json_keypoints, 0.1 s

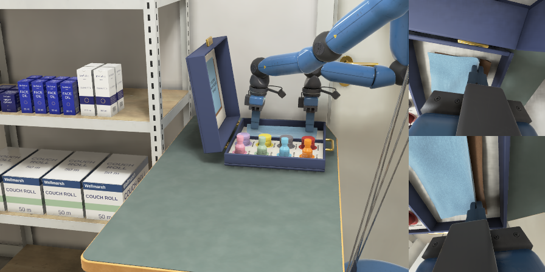R 352 -145 36, 1 9 -100, 0 -100 -9, 3. L 556 -144 37, 8 0 -100, 0 -100 0, 3. Base. Camera 308 1728 661, 22 -92 -33, -97 -22 -2
{"right": {"points": [351.7, -155.4, 155.6, 352.3, -133.6, 37.1, 352.3, -156.1, 35.1]}, "left": {"points": [545.9, -144.1, 156.5, 555.9, -155.6, 36.9, 556.0, -133.0, 36.9]}, "base": [0.0, 0.0, 0.000]}

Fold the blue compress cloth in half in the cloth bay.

{"right": {"points": [351.7, -155.4, 155.5, 352.3, -125.2, 37.7, 352.4, -164.6, 34.2]}, "left": {"points": [545.8, -144.0, 156.6, 556.0, -164.1, 37.1, 556.0, -124.5, 37.0]}, "base": [0.0, -0.1, 0.000]}
